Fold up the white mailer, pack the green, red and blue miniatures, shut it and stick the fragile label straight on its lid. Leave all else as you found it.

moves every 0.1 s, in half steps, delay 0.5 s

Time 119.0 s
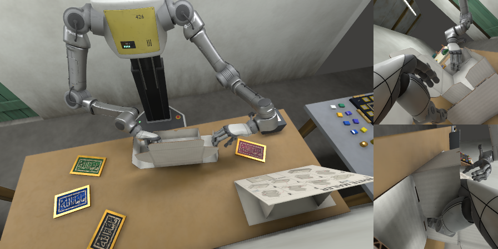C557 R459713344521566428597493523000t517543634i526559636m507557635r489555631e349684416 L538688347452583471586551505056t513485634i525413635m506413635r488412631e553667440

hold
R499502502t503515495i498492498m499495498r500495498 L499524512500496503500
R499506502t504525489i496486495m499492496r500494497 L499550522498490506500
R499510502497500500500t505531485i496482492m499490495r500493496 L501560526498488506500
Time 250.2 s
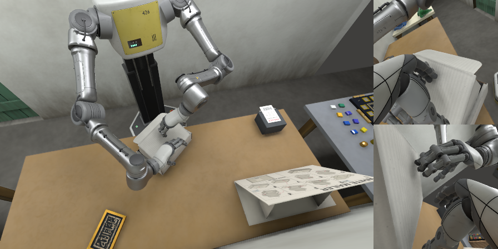C557 R487692339551580530536448577087t510499634i525603636m507603635r489604631e396649363 L482680366503599512593493537087t510500634i525397635m507397636r488397631e543652441

R489510519499492502500
R494502508 Li501501501
hold
hold
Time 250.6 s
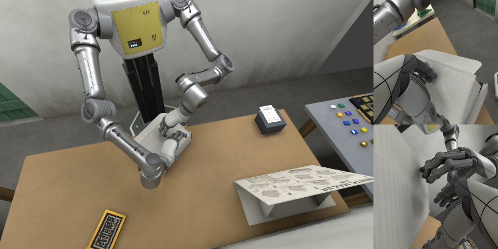C557 R488692347542580542516448584087t510499634i525603636m507603635r489604631e408645364 L482680366503599512593493537087t510500634i524397635m507397636r488397631e543652441

Li501500500
hold
R499496504
R501496506
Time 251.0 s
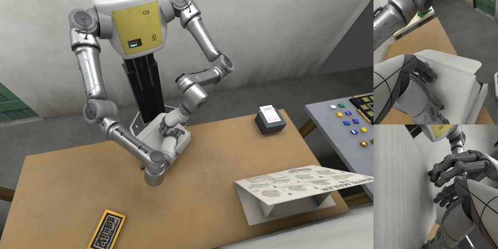C557 R486695351539581544510449585087t510499634i525603636m507603635r489604631e408647365 L482680366503599512593493537086t510500634i524398635m507397636r488397631e543652441

R501496506
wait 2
Li500500499
R495500504500502500500 L497488505498498499500
R491502506504504501500 L491468509497490498500
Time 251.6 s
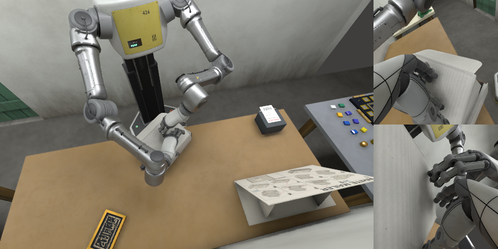C557 R486695351538581544510449585087t510499634i525603636m507603635r489604631e408647365 L482680366503599512593493537086t510500634i525397636m507397636r488397631e543652441

R491502506 L477456518493484495500
R495500504502502501500 L452456532490478493500
L433466546490474490500
R498496503500500500500 L421480552490472490500
L416488553489472492500
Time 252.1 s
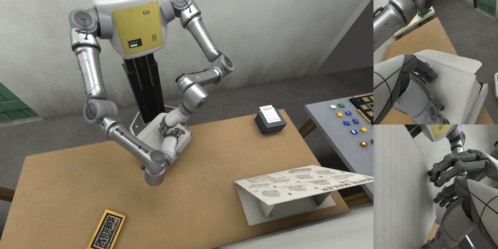C557 R486695351539581544510448585087t510499634i525603636m507603635r489604631e407647365 L482679366503599512592493538086t510500634i525398635m507397636r488397631e543652441

R499498504 L415492555487470491500i500500501e449532489
L422510548490472490500
L437540534490474490500
L454556519490476493500
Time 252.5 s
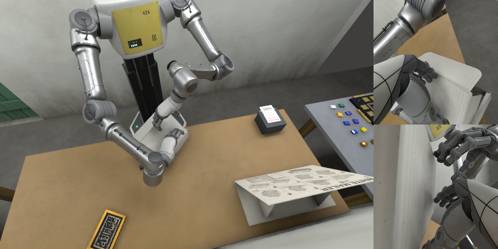C557 R485695351539580545512447584087t510499634i525603635m507603635r489604631e406648365 L473670372507600506584491553086t510500634i525398635m507397636r488397631e543653442

L470556511492480494500e475530511
L483542507495488497500e491510506
hold
L502504501
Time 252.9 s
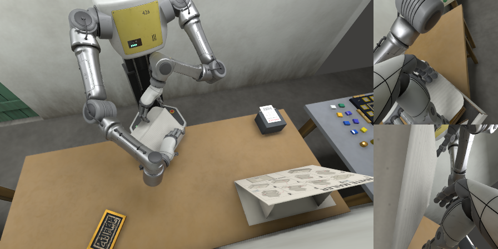C557 R485695352539580546512447584087t510499634i525603635m507603635r489604631e407648365 L456670382513599499570491571087t510500634i525397636m507398636r488397631e532660440

L502502501500500500500
hold
Lr500500501
R486492502498496496500t499496500i500504500m500504500r500504500
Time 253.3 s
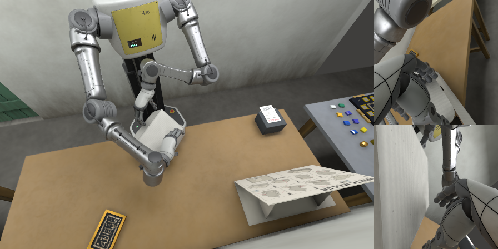C557 R485695352539580546512447584087t510499634i525603635m507603635r489604631e407648365 L448681385518598495558493581086t510500634i525398636m507397636r489397631e526666442

R466484500496492492500t499494500i500506500m500506500r500505500e473496490
R453488501495490489500r500505500e463500491
R455500505495490489500e470506498
R473506508499494492500e487506501 L496502502501494498500e502494494
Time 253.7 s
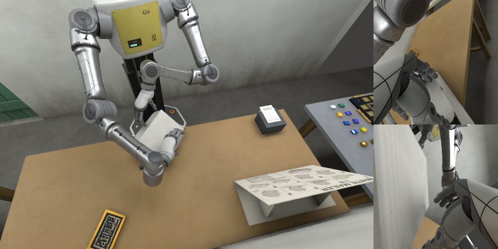C557 R485695352539580546512447584087t510499634i525603635m507603635r489604631e407648365 L448682385518598495558494581086t510500634i525398636m507397636r489397631e526666442

R489504505 L492508504500484500500e499486487
R498500503500498500500t500501500 L492514504500480500500e499486484
L493516503500482500500r499500499e498490489
L500516500500488500500e505492493
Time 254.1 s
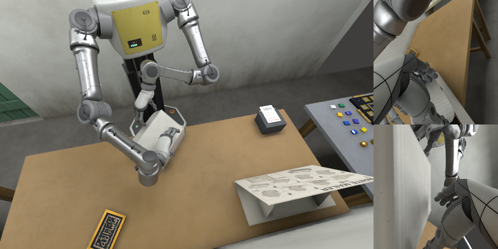C557 R479694351541579545505448586098t509494634i525608635m507608635r489608631e400648364 L448682385518598495558494581086t510500634i525398636m507397636r489397632e526666442

L507516497e514488498
L514518498e518490503
L518516496e517496507
Rt500501500 L515512496
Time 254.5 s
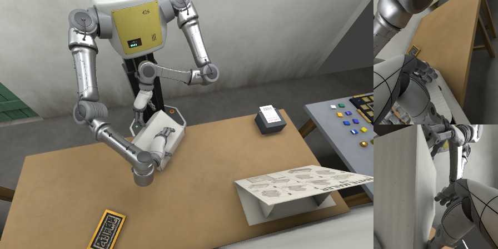C557 R476694352542578546500449586099t509493634i525609635m507608635r489609631e397649364 L447683385518598497550494586086t510500634i525398636m507397636r489396632e526664440

Lr498500501
hold
Rt500502500 L502500501503498500500r497500501
Rt500503500
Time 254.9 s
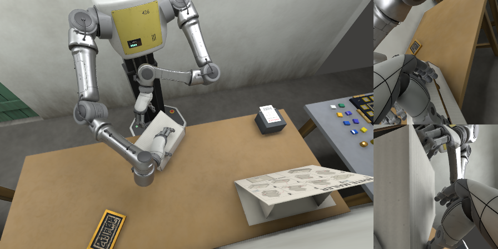C557 R475694352542578546500449586099t509493634i525609635m507608635r489609631e397649364 L447687384519598497546494589086t510500634i525398636m507397636r489397631e528662439

hold
Lr498499501
R499500504500502500500 L503500502500500500500
R499502504496504499500t500503501 L504506505500504500500r498498500
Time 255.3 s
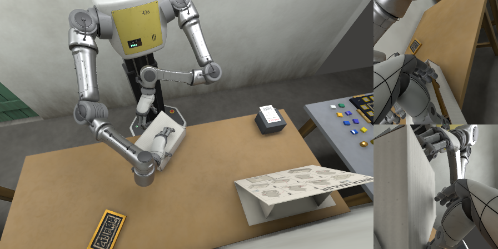C557 R476694352542578546500449586100t509492633i525609635m507608635r489609631e397649364 L449688383519598497546494589086t510500634i525398636m507397636r490397631e529662440

R498502503491506499500 L503514507500508500500
R497504505490502497500 L498518506
R495504507490496497500 L493520507
R495506507486494495500t500502501 L491522509
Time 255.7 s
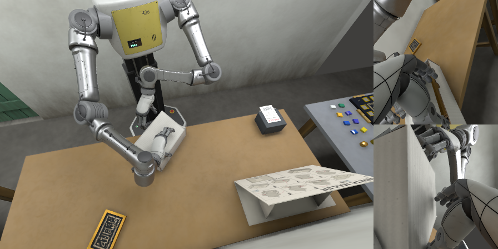C557 R476694352542578546500449586099t509493633i525609635m507608635r489609631e397649364 L449688383519598498545493589086t510500634i525398636m507397636r489398632e529662440

R495506507482494494500 L490520507
R497506508479492495500i501498500 L489512509r499500500
R499508509479490495500 L485504511
R499508509479492492500t500499500i503496501 L484500513r501500500
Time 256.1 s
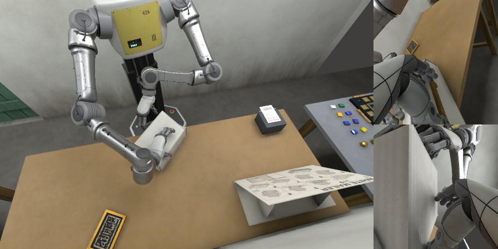C557 R475695351544580541501455589099t509494633i525609635m507608635r489609631e394650364 L449691384519598497549493587086t510500634i525398636m507397636r488396631e530663441

R500506507477492491500 L484500513500502500500
R500506507479492492500i503495502 L484510513500508497500
R501504506480492493500i503495502 L486522510496514495500
R501504506481494492500 L498532503496518492500
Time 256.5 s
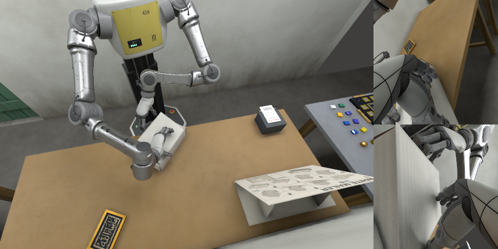C557 R475696352545583533494466594098t509495634i523611635m507608635r489609631e390651364 L446695385519598497549493587086t510500634i525398636m507397636r487396632e528665442

R501504506483496493500 L508540499495522489500
Ri502495501 L512538496494522491500
R500506503 L512532496496516495500
R502502501505502503500 L508518499500508497500
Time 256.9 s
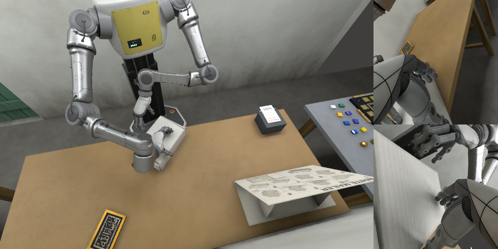C557 R475698353548585523487481597099t509494634i524610635m507608635r489609631e387652364 L443696388520598497551493586086t510500634i525398636m507397636r488396632e526666442

R503500500513502506500i504494501
R501498498509502504500
L500498503
R499496504
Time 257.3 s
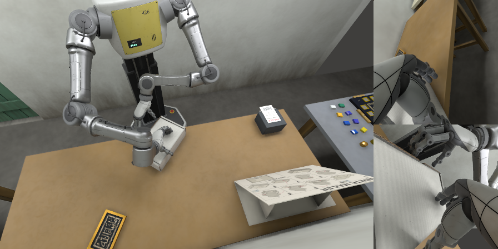C557 R475698353551585516483491598099t509494634i524610635m507608635r489609631e384653365 L443704387525596489563492577086t510500634i525398636m507397636r488396632e528666443

Ri499500500
R500498503i499501500
Ri498503500
R502500501t500499500i498503500
